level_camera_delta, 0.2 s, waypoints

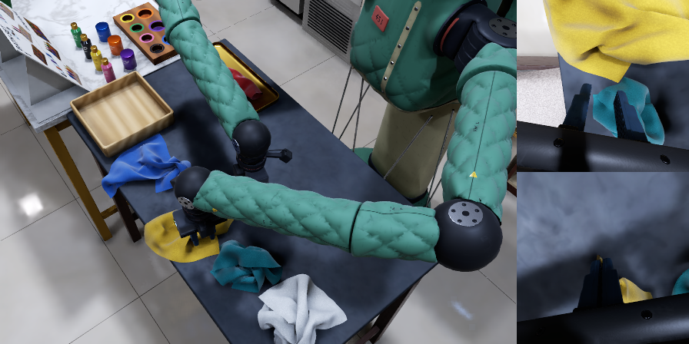R -13 1046 695, 0 100 0, 36 0 -93, 2. L -129 1012 537, -2 100 -1, 90 2 43, 30. Base. Camera 1104, 0 81 58, 100 0 0

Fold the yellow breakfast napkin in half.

R507503506500495500501 L477526515500500501500 B500500500
